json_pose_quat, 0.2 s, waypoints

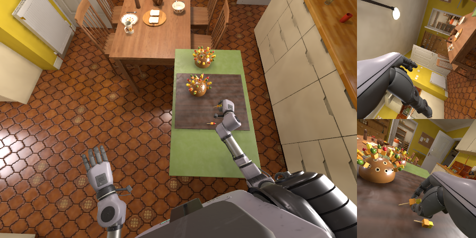R 433 -410 74, 36 -2 -93, 73 -62 29, 0, tips 12 37 123, 21 59 125, 5 44 63, -12 41 57, -27 39 52. L 331 315 261, 68 42 -60, -73 29 -62, 96, tips 15 12 123, 26 -105 124, 5 -106 125, -16 -106 122, -40 -102 103. Base. Camera 209 -18 840, 29 -11 -95, -35 -94 0
{"right": {"position": [0.433, -0.410, 0.074], "rotation": [0.087, 0.885, 0.427, 0.162], "gripper": 0.000, "thumb": [0.012, 0.037, 0.123], "index": [0.021, 0.059, 0.125], "middle": [0.005, 0.044, 0.063], "ring": [-0.012, 0.041, 0.057], "little": [-0.027, 0.039, 0.052]}, "left": {"position": [0.331, 0.315, 0.261], "rotation": [0.438, -0.593, 0.672, -0.075], "gripper": 0.096, "thumb": [0.015, 0.012, 0.123], "index": [0.026, -0.105, 0.124], "middle": [0.005, -0.106, 0.125], "ring": [-0.016, -0.106, 0.122], "little": [-0.040, -0.102, 0.103]}, "base": [0.000, 0.000, 0.000]}

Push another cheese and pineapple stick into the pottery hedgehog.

{"right": {"position": [0.463, -0.400, 0.084], "rotation": [0.165, 0.867, 0.450, 0.137], "thumb": [0.020, 0.061, 0.113], "index": [0.020, 0.034, 0.112], "middle": [0.005, 0.045, 0.063], "ring": [-0.012, 0.042, 0.056], "little": [-0.027, 0.040, 0.051]}, "left": {"rotation": [0.438, -0.592, 0.672, -0.076]}}
